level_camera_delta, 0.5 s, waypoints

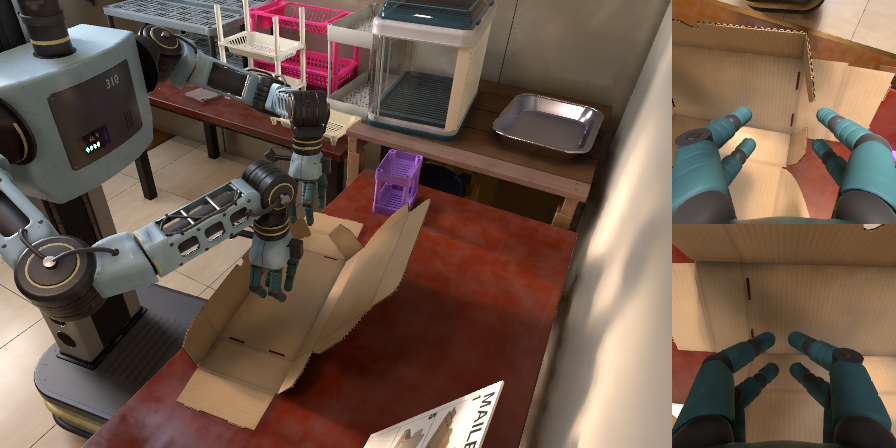R -96 633 626, -1 100 0, 31 0 95, 11, tips 18 -16 131, 19 12 130, -19 14 130, -19 -13 130. L -48 613 844, -1 99 -15, 26 15 95, 62, tips 19 39 131, 19 -39 132, -19 -39 131, -19 39 131. Base. Camera 1352, 1 61 79, 100 -2 0

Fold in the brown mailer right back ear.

R500500500500500500489t500509500i500493500m500492501r500508501 L500501500499500500498t500499500i500501500m500501500r500499500 B500500500
